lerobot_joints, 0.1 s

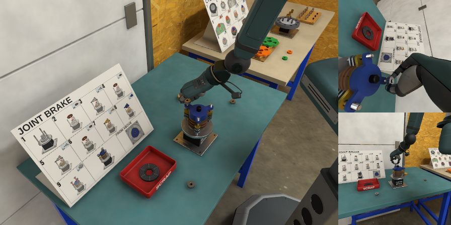R joints -72 46 119 -32 -42, 241 511 180, 47 13 -88, -24 97 1, 10, tips 15 28 124, 15 62 125, 7 45 63. Torso joints 811. Base. Camera -464 643 790, 73 -7 -69, -10 -100 0
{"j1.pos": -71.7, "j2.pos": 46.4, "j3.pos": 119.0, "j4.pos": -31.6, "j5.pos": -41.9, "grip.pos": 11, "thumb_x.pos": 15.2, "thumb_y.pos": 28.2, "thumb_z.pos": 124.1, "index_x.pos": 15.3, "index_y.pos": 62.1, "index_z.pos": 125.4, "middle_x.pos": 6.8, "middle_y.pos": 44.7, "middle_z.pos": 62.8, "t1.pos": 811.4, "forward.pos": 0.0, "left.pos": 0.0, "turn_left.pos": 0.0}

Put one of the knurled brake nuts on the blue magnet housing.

{"j1.pos": -71.7, "j2.pos": 47.1, "j3.pos": 118.7, "j4.pos": -32.0, "j5.pos": -41.9, "grip.pos": 0, "thumb_x.pos": 16.9, "thumb_y.pos": 43.5, "thumb_z.pos": 119.9, "index_x.pos": 17.8, "index_y.pos": 47.7, "index_z.pos": 120.5, "middle_x.pos": 6.8, "middle_y.pos": 44.7, "middle_z.pos": 62.8, "t1.pos": 811.4, "forward.pos": 0.0, "left.pos": 0.0, "turn_left.pos": 0.0}
